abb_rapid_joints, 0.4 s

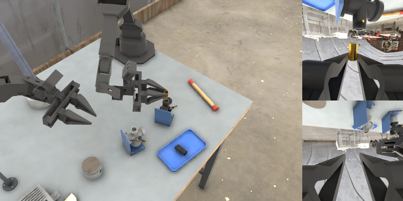R joints 74 19 99 -89 48 112, 356 3 182, 88 35 -32, -37 93 0, 28. L joints 58 28 100 -78 94 128, 436 243 151, 73 67 -12, -67 74 3, 15. Camera 777 -199 748, -44 49 -75, 75 66 -1
T_ROB_R: MoveAbsJ [73.8,19.2,99.3,-89.4,48.2,111.8], vmax, fine, tool0;
T_ROB_R: g_MoveTo 27.8;
T_ROB_L: MoveAbsJ [58.0,28.4,100.3,-77.8,93.7,127.9], vmax, fine, tool0;
T_ROB_L: g_MoveTo 14.8;

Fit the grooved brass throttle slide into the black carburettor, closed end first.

T_ROB_L: MoveAbsJ [59.0,30.1,104.5,-82.3,96.4,134.8], vmax, fine, tool0;
T_ROB_L: g_MoveTo 4.8;
